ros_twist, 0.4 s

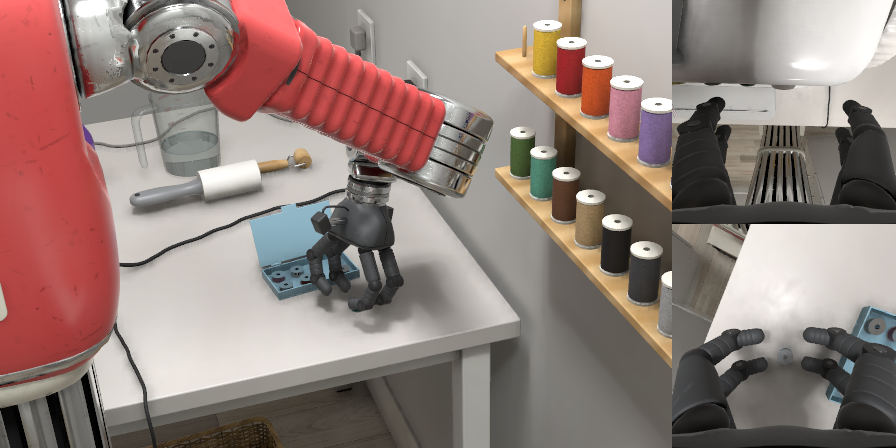R 397 -467 22, -14 27 -95, 88 47 0, 38, tips 18 -27 131, 18 27 131, -18 27 131, -18 -27 131. L 471 -7 245, 0 0 -100, 0 -100 0, 126, tips 18 74 147, 18 -74 147, -18 -74 147, -18 74 147. Camera -876 -155 878, 85 -20 -49, -27 -96 -6

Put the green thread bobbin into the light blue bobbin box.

right_twist: {linear: {x: 0.001, y: 0.003, z: -0.023}, angular: {x: 0.00, y: 0.00, z: 0.00}}
right_gripper: {position: 0.025}
right_thumb: {thumb_x: 0.000, thumb_y: 0.010, thumb_z: 0.000}
right_index: {index_x: 0.000, index_y: -0.017, index_z: 0.000}
right_middle: {middle_x: 0.000, middle_y: -0.017, middle_z: 0.000}
right_ring: {ring_x: 0.000, ring_y: 0.017, ring_z: 0.000}
left_twist: {linear: {x: 0.000, y: 0.000, z: 0.000}, angular: {x: 0.00, y: 0.00, z: 0.00}}
left_gripper: {position: 0.126}
left_thumb: {thumb_x: 0.000, thumb_y: 0.000, thumb_z: 0.000}
left_index: {index_x: 0.000, index_y: 0.000, index_z: 0.000}
left_middle: {middle_x: 0.000, middle_y: 0.000, middle_z: 0.000}
left_ring: {ring_x: 0.000, ring_y: 0.000, ring_z: 0.000}
